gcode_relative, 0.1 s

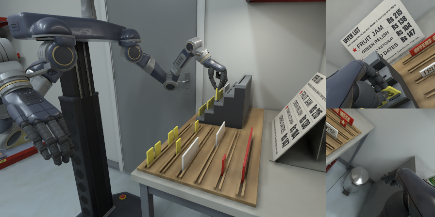R 320 -422 176, 0 0 -100, 100 0 0, 96, tips 15 -12 123, 21 106 124, 4 106 125, -13 107 122, -28 104 102. L 531 280 205, 8 0 -100, -100 -1 -8, 2, tips 15 -38 124, 24 -54 126, 6 -55 125, -10 -42 56, -22 -42 51. Base. Camera 729 -638 378, -46 84 -29, 88 47 -3

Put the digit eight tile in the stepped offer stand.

T2 G91 G1 X1.1 Y2.6 Z-3.2 A0.0 B0.0 C0.0 S0.0
